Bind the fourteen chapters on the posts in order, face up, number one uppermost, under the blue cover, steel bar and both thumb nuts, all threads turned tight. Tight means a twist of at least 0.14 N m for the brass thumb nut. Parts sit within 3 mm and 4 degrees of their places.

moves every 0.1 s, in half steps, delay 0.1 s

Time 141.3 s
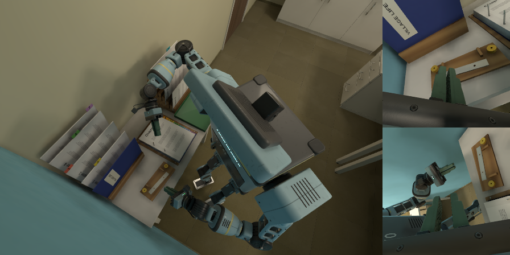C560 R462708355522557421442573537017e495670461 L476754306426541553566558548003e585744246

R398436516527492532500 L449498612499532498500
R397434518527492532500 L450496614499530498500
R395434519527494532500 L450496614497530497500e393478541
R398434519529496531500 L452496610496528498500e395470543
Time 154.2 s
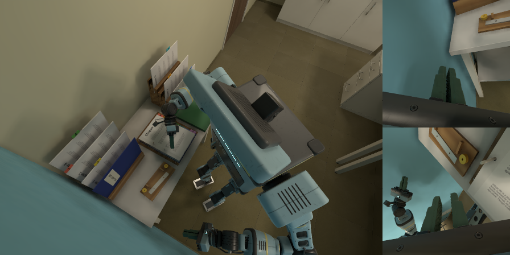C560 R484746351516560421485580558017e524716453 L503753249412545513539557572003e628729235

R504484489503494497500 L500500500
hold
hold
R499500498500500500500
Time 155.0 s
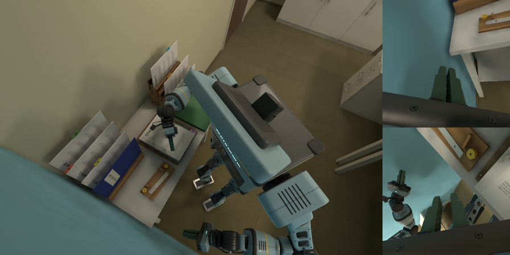C560 R485744348520561424484579559017e520716452 L503753249412545513539557572003e628729235

B501497485
B502494475
B502491464
B502489454
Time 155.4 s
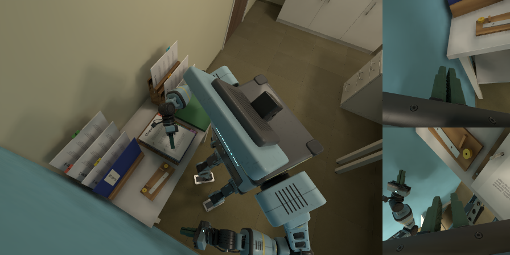C560 R485744354515561423488579560017e527716457 L497753254412545518543557570003e619729233

B502488446
B502487439
B503485433
B503484428
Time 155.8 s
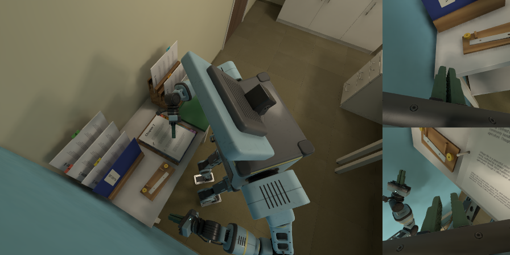C560 R487744373502561421498579561017e547716467 L481753272417545532555557562003e596729230

B503483424
B503482422
B503482422
B503483423
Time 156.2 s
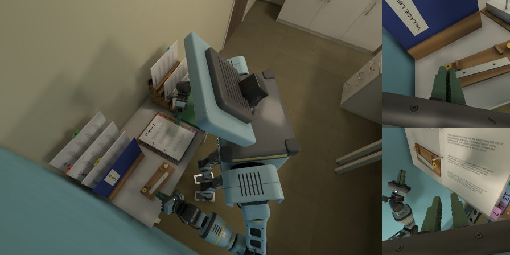C560 R494744397483561423513579560017e575716475 L465753300427545551567557547003e567729233

B503484426
B503484430
B502485435
B502487442
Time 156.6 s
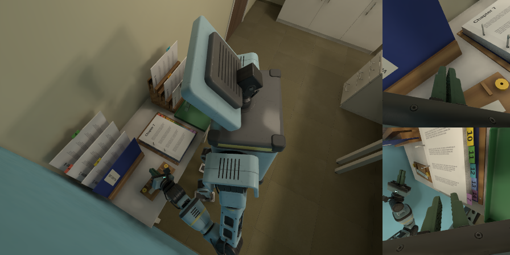C560 R506744418467561428526579556017e602716476 L456753330440545566576557531003e541729241

B502489450
B502491459
B502493469
B501496479
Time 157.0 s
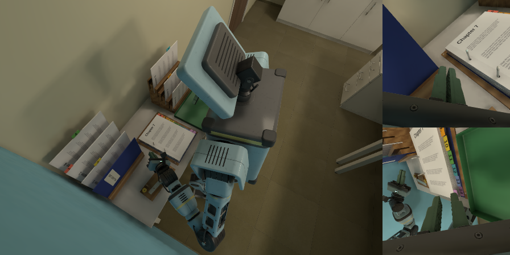C560 R516744430457561434533579551017e618716474 L454753350450545574580557520003e527729249

B500498489
hold
hold
hold
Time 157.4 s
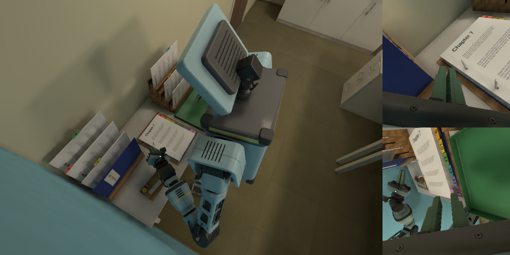C560 R518744432455561435535579550017e620716473 L455753354452545575580557517003e525729250

hold
hold
R498498501
R498490510503496500500
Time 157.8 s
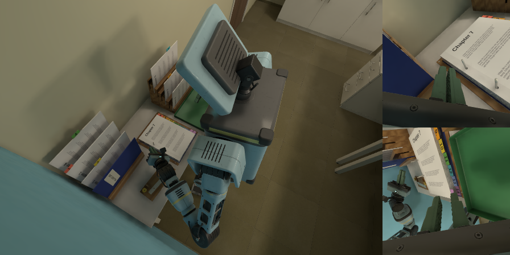C560 R518744432455561435535579551017e620716473 L454753354452545575580557517003e525729250

R494480521507492502500
R489476533514484507500
R486476539518476508500
R484476543522470510500
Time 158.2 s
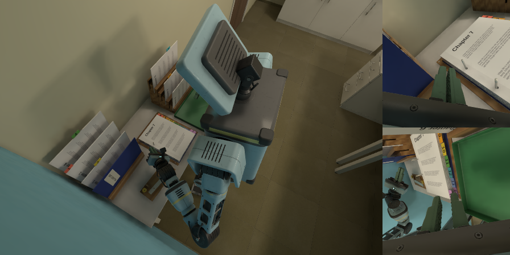C560 R516739439460566436525575561017e614713480 L454753354452545575580557517003e525729250

R484476546526466512500
R484476546529466512500
R485476544530466514500
R487474543529466512500
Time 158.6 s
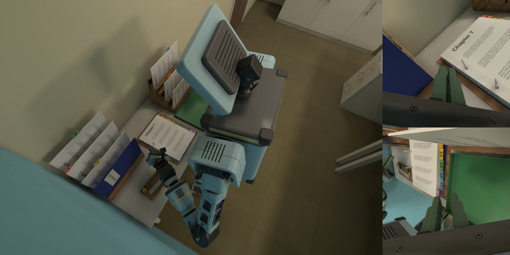C560 R513733449469576442500561580017e605706488 L454753354452545575580557517003e525729250

R487474543530466511500
R487474540530466511500
R489472539529464509500
R490470540528464508500
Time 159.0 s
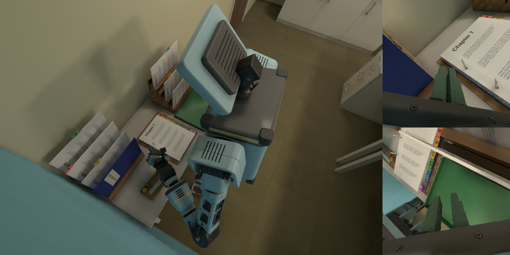C560 R510728458477585454473540588017e596701494 L454753354452545575580557517003e525729250

R490468543529464507500
R491468542529464507500
R494468542528464505500
R497466542528464502500e465470514
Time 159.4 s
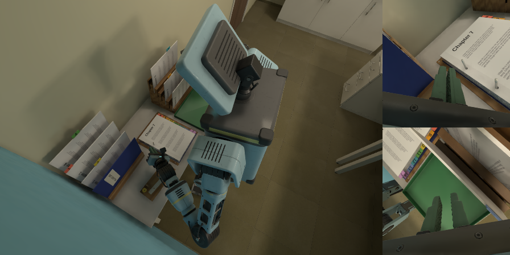C560 R508720467484593468448519583017e588697497 L454753354452545575580557517003e525729250

R497462545528462499500e469454519
R499460545528462499500e476448518
R502462546527464498500e480450514
R505466546527464495500e484454512
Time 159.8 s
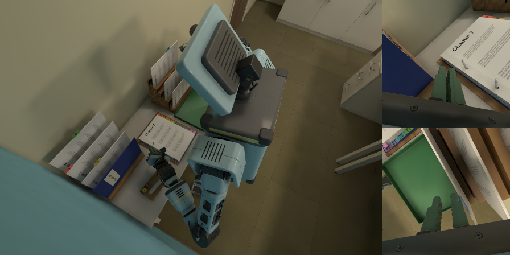C560 R508712478492599485426504567017e583687500 L454753354452545575580557517003e525729250

R505472543525468495500e489458509
R503488534520474496500e498468507
R502506524515480495500e504478505
R503520516509488498500e510484502
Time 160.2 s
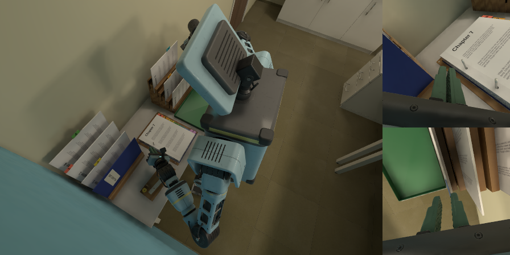C560 R509709485497600499414498550017e582679502 L454753354452545575580557517003e525729250

R502526509e511494501
R501520502503498500500e506500500
R500508500
R498500501500500500500
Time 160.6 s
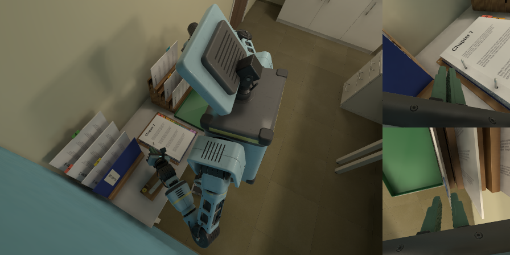C560 R510713486497600502412497548017e583679502 L454753354452545575580557517003e525729250

R500500500
R499502498500500500497
R496512493
R493526485
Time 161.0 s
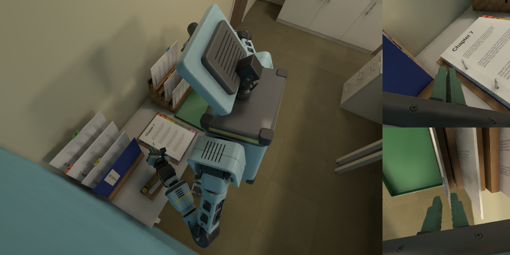C560 R509714486498600502412497548014e583679502 L454753354452545575580557517003e525729250

R487538479498500501500
R485544476
R487546479
R490542482
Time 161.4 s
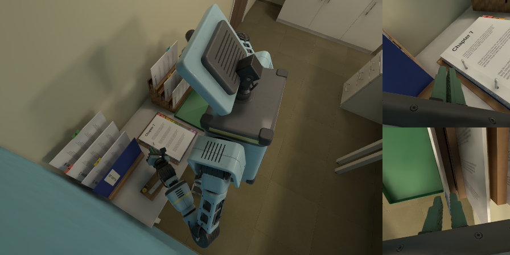C560 R506723481497600501412497548014e581683501 L454753354452545575580557517003e525729250

R493542482
R494542484499500498500
R495538488
R495530491
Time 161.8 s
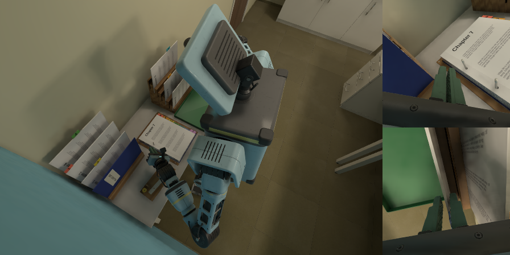C560 R505732478498600500412498548014e579687500 L454753354452545575580557517003e525729250

R498516494
hold
hold
R500500500500500500486
hold
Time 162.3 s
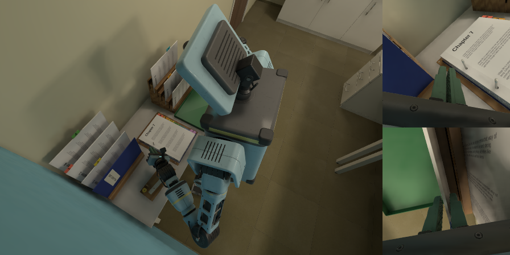C560 R505734477498600500412498548014e579688500 L454753354452545575580557517003e525729250

hold
R500500500
hold
hold
R500484500
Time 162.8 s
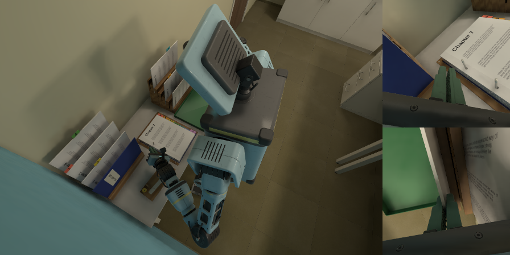C560 R505734477498600500412498548004e579688500 L454753354452545575580557517003e525729250

R500468500
R500458500
R502452499
R502438499
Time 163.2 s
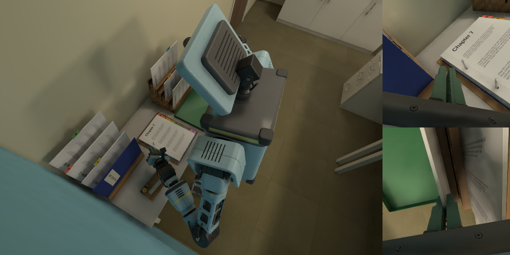C560 R505726477498600501412498548004e578686501 L454753354452545575580557517003e525729250

R502430499
R499444493498504501500
R497462484493506501500e493480504
R494484471484510503500e500482503
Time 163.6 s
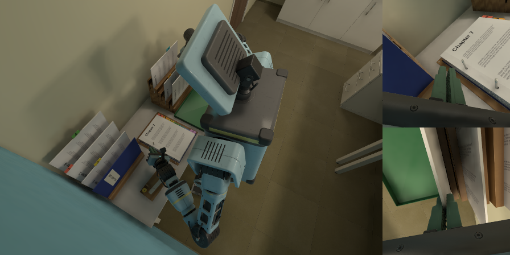C560 R505714475498600499413499550004e575682502 L454753354452545575580557517003e525729250

R492502457477516504500e504496502
R489520438469522503500e500510497
R484526426463528500500
R482524421461530497500
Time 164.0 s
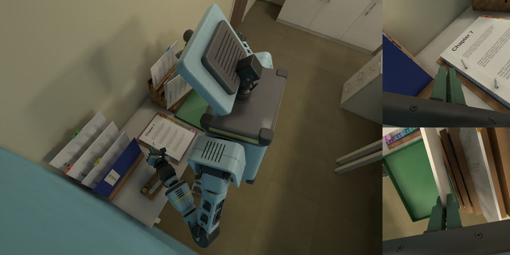C560 R502717463494597477423510563004e575683501 L454752354452545575580557517003e525729250

R479524418459528493500
R479520418460528490500
R481520419461528489500
R485522421461526489500
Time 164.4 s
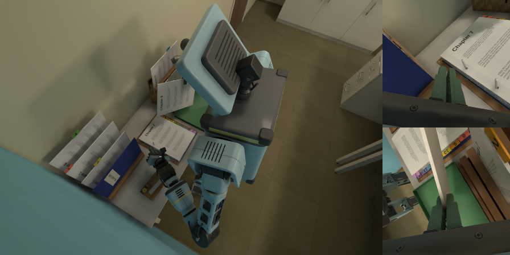C560 R498722445492587451440535572004e572691499 L454753354452545575580557517003e525729250

R485522421460526487500
R485524424461526486500
R487526427461526486500
R490528430460526487500
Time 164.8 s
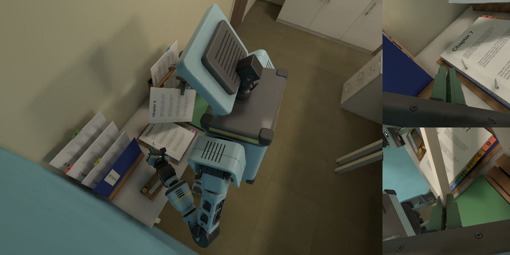C560 R494728428488570429459561568004e571700495 L454753354452545575580557517003e525729250

R491530431460526487500
R491530434461526489500
R493530437463526487500
R496530437461526486500
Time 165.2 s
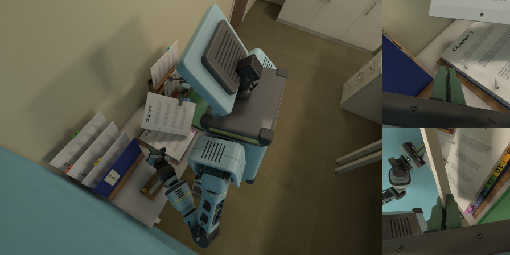C560 R492734413478548415479583552004e575711490 L454753354452545575580557517003e525729250

R499530440460526487500
R502532443460526487500
R501534446461526489500
R502534453465524490500
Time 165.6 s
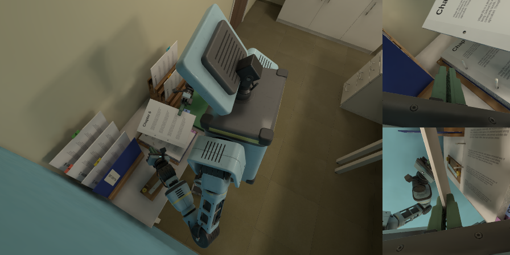C560 R492742400463524410497596527004e582723481 L454753354452545575580557517003e525729250

R505540459470522489500
R504546470478516493500
R502552480486510496500
R502546490492504499500
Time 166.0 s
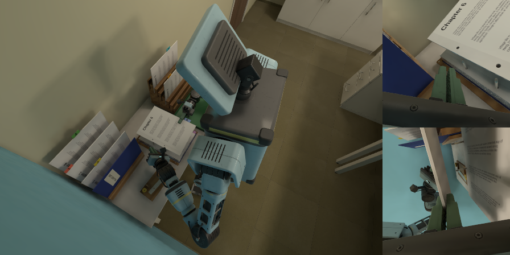C560 R492750394453512412505599511004e588730472 L454753354452545575580557517003e525729250

R500536497
R500518500
hold
hold
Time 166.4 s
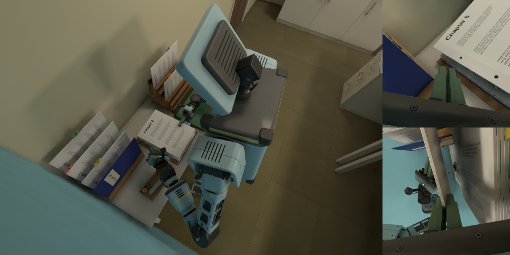C560 R492757393453510413505599509004e589734466 L454753354452545575580557517003e525729250

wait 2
R500504500
R501508502
R501510502
R500510500
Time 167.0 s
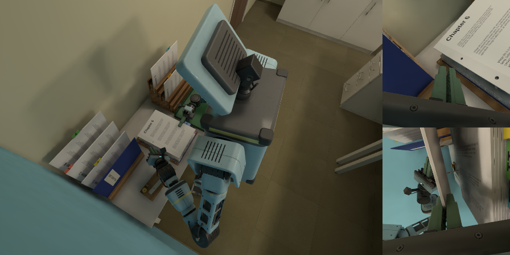C560 R492758393453510412505600509004e589735466 L454753354452545575580557517003e525729250

R500514500
R500514500
hold
hold
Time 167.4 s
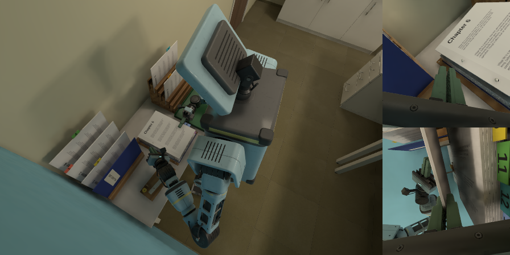C560 R492761393453510413505600509004e589736464 L454753354452545575580557517003e525729250

hold
R499504498506500498500
R497510497512500495500
R499508498510500497500
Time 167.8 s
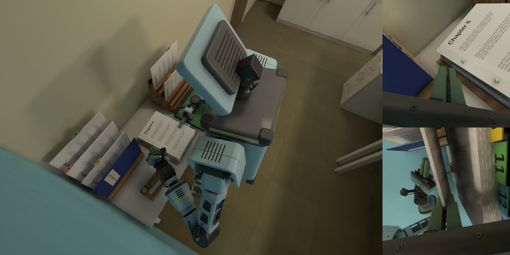C560 R492761393453514413507599512004e588735466 L454753354452545575580557517003e525729250

R500506497509500495513
R499504498
hold
hold
